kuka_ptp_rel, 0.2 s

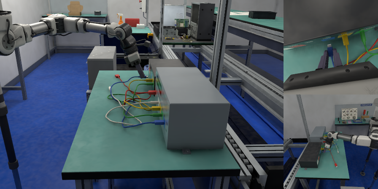R joints -70 95 92 102 -81 -67 -34, 811 165 61, 40 -1 -92, -1 -100 0, 16. Torso joints 619. Base. Camera 733 -1011 428, 6 93 -37, 100 -6 2

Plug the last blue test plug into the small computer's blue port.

PTP_REL {A1 0.82, A2 -0.25, A3 0.07, A4 -1.25, A5 0.04, A6 0.01, A7 0.47}
GRIP(0.0)
